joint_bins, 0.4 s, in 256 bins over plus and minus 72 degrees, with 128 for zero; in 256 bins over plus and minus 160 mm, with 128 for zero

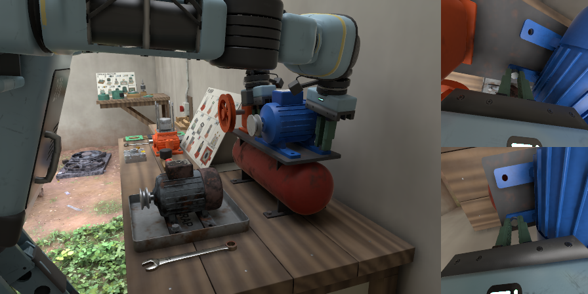R joints 104 9 -88 42 -87 82 -149, 650 -101 188, 1 15 -99, -2 99 15, 14. L joints 114 18 -108 71 -73 68 55, 576 74 189, 0 -17 -99, 9 -98 17, 15. Torso joints 465. Base. Camera 185 -695 378, 32 91 -26, 94 -34 -2

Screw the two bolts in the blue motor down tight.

128 127 128 126 129 128 211 1 125 128 133 128 123 131 44 0 128 128 128 128
